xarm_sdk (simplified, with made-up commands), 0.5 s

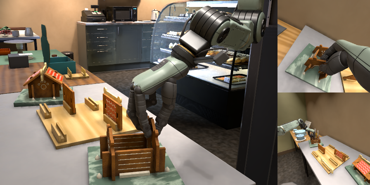R 577 165 108, 5 2 -100, 94 -34 4, 2, tips 20 44 149, 31 65 151, 8 66 150, -14 51 67. Camera 898 668 371, -47 -83 -29, -87 49 1
arm.set_servo_cartesian([576.9, 165.1, 108.3, 177.5, -1.9, 70.3])
arm.set_gripper_position(18)
arm.move_thumb(19.8, 44.2, 148.8)
arm.move_index(30.9, 65.4, 151.1)
arm.move_middle(7.8, 66.2, 149.8)
arm.move_ring(-13.6, 51.5, 67.5)

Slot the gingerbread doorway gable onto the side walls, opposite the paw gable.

arm.set_servo_cartesian([576.8, 165.0, 95.2, 177.5, -1.9, 69.8])
arm.set_gripper_position(0)
arm.move_thumb(20.6, 53.9, 146.0)
arm.move_index(29.7, 59.9, 149.3)
arm.move_middle(8.1, 62.5, 147.9)
arm.move_ring(-13.5, 50.6, 68.0)
